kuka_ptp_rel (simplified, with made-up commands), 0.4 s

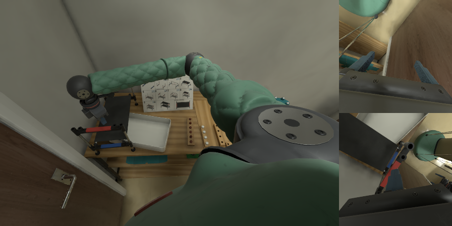R joints 72 35 -81 120 75 -96 -19, 613 -29 1137, 0 0 -100, -98 -22 0, 0. L joints -57 34 -15 122 -18 -34 38, 155 299 697, 49 -6 -87, 21 98 5, 110. Torso joints 898. Base. Head -38 50. Camera 118 -46 1653, 50 -40 -77, -62 -79 0

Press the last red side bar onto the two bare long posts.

R: PTP_REL {A1 -1.18, A2 7.05, A3 -0.88, A4 6.06, A5 -0.81, A6 1.61, A7 -0.65}
L: PTP_REL {A1 0.12, A2 0.06, A3 -0.05, A4 -0.07, A5 0.13, A6 -0.04, A7 -0.02}
